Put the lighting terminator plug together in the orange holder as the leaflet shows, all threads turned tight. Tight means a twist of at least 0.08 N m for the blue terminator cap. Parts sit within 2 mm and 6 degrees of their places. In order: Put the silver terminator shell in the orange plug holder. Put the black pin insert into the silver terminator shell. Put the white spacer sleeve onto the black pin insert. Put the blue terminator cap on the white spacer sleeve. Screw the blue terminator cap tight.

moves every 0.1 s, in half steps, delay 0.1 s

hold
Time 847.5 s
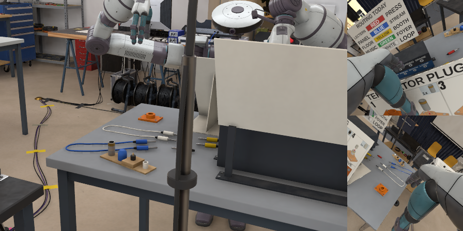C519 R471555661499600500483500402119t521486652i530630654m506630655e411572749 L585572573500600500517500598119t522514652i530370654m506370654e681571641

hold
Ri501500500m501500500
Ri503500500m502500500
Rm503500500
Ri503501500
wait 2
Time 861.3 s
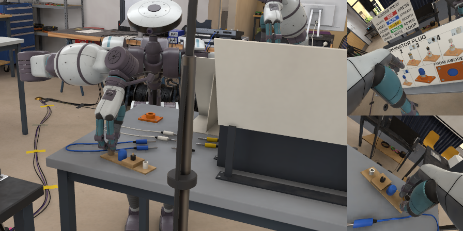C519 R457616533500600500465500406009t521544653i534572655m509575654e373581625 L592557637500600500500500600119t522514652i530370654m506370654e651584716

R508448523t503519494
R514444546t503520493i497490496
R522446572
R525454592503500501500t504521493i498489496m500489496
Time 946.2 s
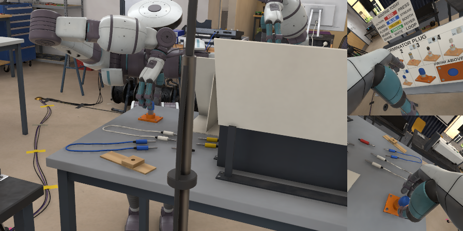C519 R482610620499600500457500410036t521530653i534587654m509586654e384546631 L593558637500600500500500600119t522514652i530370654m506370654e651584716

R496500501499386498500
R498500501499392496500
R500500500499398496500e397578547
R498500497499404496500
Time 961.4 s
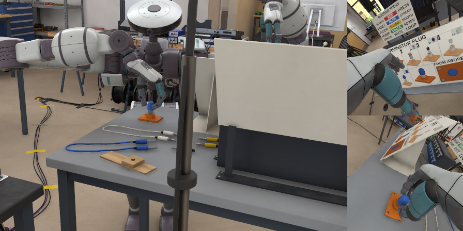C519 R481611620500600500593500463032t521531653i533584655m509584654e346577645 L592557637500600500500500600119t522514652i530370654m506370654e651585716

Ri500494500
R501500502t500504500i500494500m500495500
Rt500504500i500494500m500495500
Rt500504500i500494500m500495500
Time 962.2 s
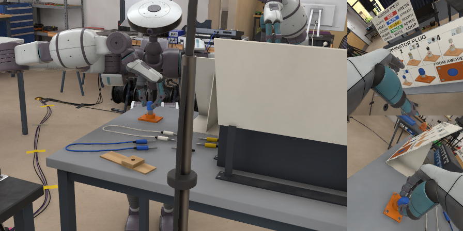C519 R481611620500600500594500466019t521536653i534575655m509575654e345578645 L592557637500600500500500600119t522514652i530370654m506370654e651585716

R497502502499508496500t502521494i498490497m499492496
R489506505495524489500t502521494i498488496m499491496
R487506509494544487500
R492506513494562492500t503523493i498486496m500490496
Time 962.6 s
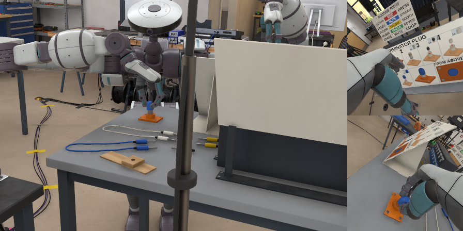C519 R480611621506600497588494453017t521538653i534575655m508575654e341578649 L592557637500600500500500600119t522514652i530370654m506370654e651585716

R498508511498574497500t504527491i497484495m500488495
R504508509500582500500t505527491i497483494m500486494
R507506510501588502500
R508506509501592502500
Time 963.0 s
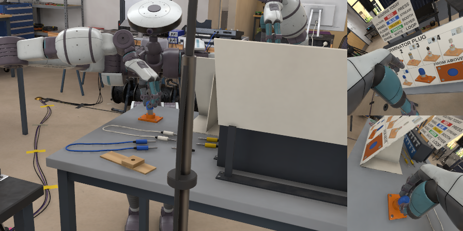C519 R480611621506600493557491418016t520539653i535575655m509576654e344573647 L592557637500600500500500600119t522514652i530370654m506370654e651585716

R510508508501598504500
R512506507501604504500e645420425
R513508506501608504500e661424431
R513508501501610504500e659436443
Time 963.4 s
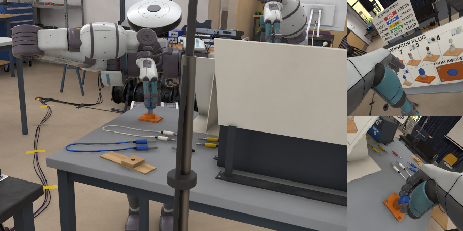C519 R482611622501600492492492401016t520539653i535575655m509576654e366560634 L592557637500600500500500600119t522514652i530370654m506370654e651584716

R513508498502610506500t504527490e652416469
R509506496505594504500e615412496
R500504493509556499500e544446509
R493502490512520492500t503517495i498490497m499491497
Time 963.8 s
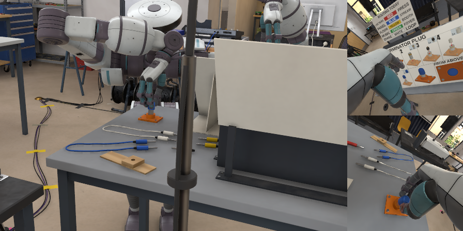C519 R483611622496600494432493427016t519539653i535574655m509577654e392544628 L592558637500600500500500600119t522514652i530370654m506370654e651584716

R492500491509502492500t501503500i500498500m500498500
R494498494507500496500t501500500i500501500m500501500
Rt500499500
Ri499501499m500501499
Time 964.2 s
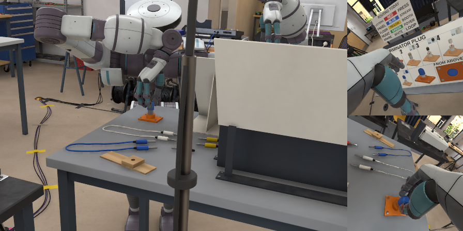C519 R482610620500600500429500430020t519537653i535576656m509578655e390544629 L592557637500600500500500600119t522514652i530370654m506370654e651584716

Rt500500499m500501500
Rt501497500i500504500m500504500
Rt502492500i500511500m500508500
Rt502491500i499512499m500509499
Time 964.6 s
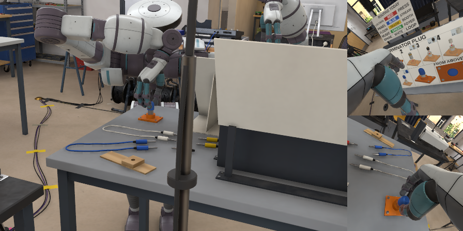C519 R482610621500600500429500430024t519535653i535579655m509581655e390544629 L592557637500600500500500600119t522514652i530370654m506370654e651584716

Rt501495500i499506499m500505500
R500500500500498500500t501500500i499501500m500501500
R500500500499464498500
R498502501499420498500i500499500e424528519
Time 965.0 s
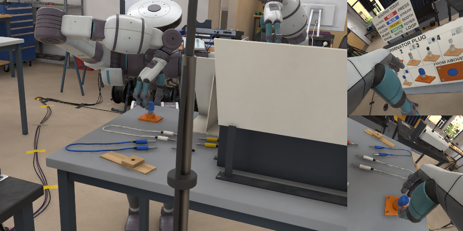C519 R482610620500600500430500428038t521529653i534587655m509587654e390544629 L592557637500600500500500600119t522514652i530370654m506370654e651584716

R497500502499390498500i500499500
R495498503499382498500e369558541
R496500501499386498500
R497500499498392497500e380574551
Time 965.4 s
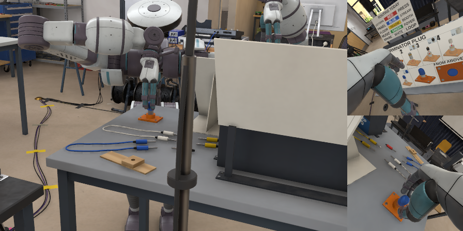C519 R482611621499600500495500400036t521530653i534586655m509587654e372552634 L592557637500600500500500600119t522514652i530370654m506370654e651584716

R499500498499398496500
R497500499501404494500
R496500498501408494500i500498500m500499500e430568539
R498500497499412496500t500501500i500499500
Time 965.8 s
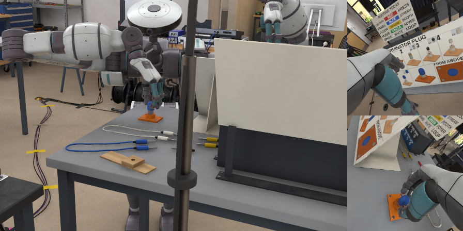C519 R482611621498600500560501420036t521530653i534586655m509587654e352566642 L592557637500600500500500600119t522514652i530370654m506370654e651585716

R499500496499412496500t501507499i500496499m500497499
R501502497501424497500t500502500i500498500m500498500
R499502496502454496500t500503500i500496500m500496500
Rt499502501i500497501
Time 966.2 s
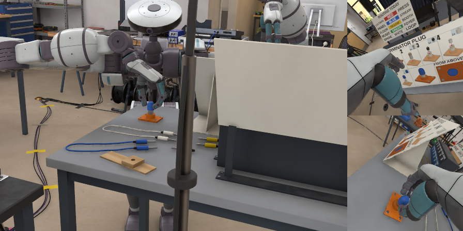C519 R481611620499600499593500464029t522534653i534583654m509584654e346576645 L592557637500600500500500600119t522514652i530370654m506370654e651584717

R501500502502496499500i500495500m500496500
R501498502t500503500i500495500m500496500
Rt500505500i500494500m500496501
Rt500505500i500495500m500496501
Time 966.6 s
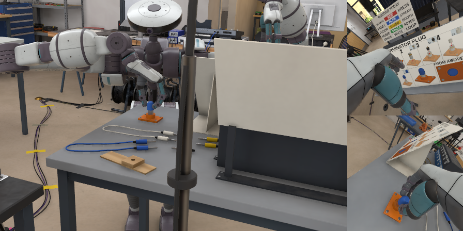C519 R481611620500600500594500467022t521536653i534578655m509579654e345578645 L592557637500600500500500600119t522514652i530370654m506370654e651584716

Rt500499500i500500499m500495500
Rt501509497i499495498m500496498
Rt502520494i498490497m499492496
R497502502499504498500t502523493i498490497
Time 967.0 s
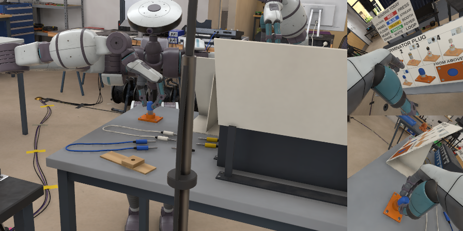C519 R481611620500600500594500467019t521537653i534576654m509577655e345578645 L592557637500600500500500600119t522514652i530370654m506370654e651584716

R490504507497518492500t502521494i498489497m499491496e473498525
R485506510494536487500t502521494e468494535
R488508511495556489500t503523493i498487496m500489495
R493508512497570495500t503525491i498485495m500487494e504484499
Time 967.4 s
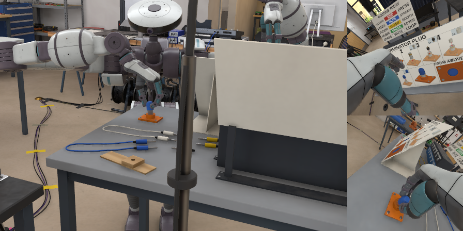C519 R480611621507600496585492447017t521540653i534576655m508578654e341577650 L592557637500600500500500600119t522514652i530370654m506370654e651585716

R501508512500580500500t504526490i497483494m500485494
R505508511501586502500
R507506510501590502500e590436440
R510506508501596504500e615420428
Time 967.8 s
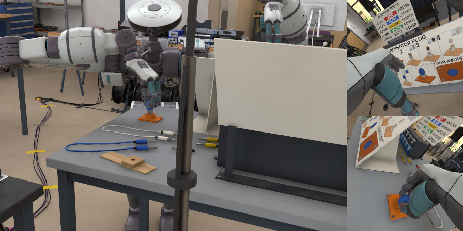C519 R480611622506600493549491413016t521541652i535576655m509578654e346572645 L592557637500600500500500600119t522514652i530370654m506370654e651584717

R512506507502602506500e644414424
R513506506503606505500e662420429
R514506503503608505500e660436437
R513506501502610506500e658430455
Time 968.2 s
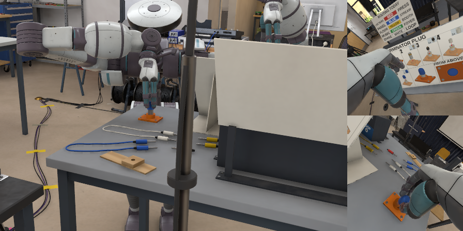C519 R482611622500600492473492404016t520540652i534575655m509579654e377555630 L592557637500600500500500600119t522514652i530370654m506370654e651584716

R512506499502606506500e639408485
R504504495506574501500e575428505
R494500492511534495500t506520494i497488496m499486495
R489500491512508492500t502508498i499495499m500494498
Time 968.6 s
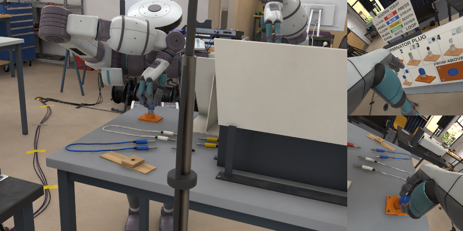C519 R483611621497600496429495429016t519540652i534575655m509579654e393543629 L593557637500600500500500600119t522514652i530370654m506370654e651584716

R490500492508500494500t499500500i500501500m500501500
R498498497505500497500
Rt499500500i500501500m500502500
R500500500i500501500m500501500
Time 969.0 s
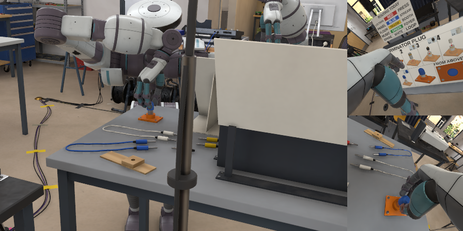C519 R482610621500600500429500430020t518538653i535577655m509580655e390544629 L592557637500600500500500600119t522514652i530370654m506370654e651584716

Rt500498500i500502500m500503500
Rt501494499i500508499m500506499
Rt502490499i500511499m500508499
Rt503493500i499507500m500504500
